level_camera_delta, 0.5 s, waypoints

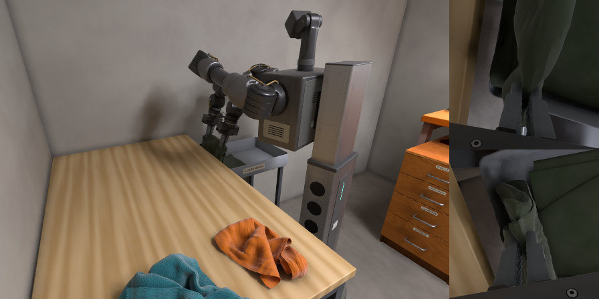R -94 501 1389, -24 96 -10, 84 26 47, 7. L -13 500 1243, -31 95 3, 84 26 47, 7. Base. Camera 1320, 0 39 92, 100 0 0

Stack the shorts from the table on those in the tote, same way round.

R622606568508500487498 L623606568508500487497 B500500500
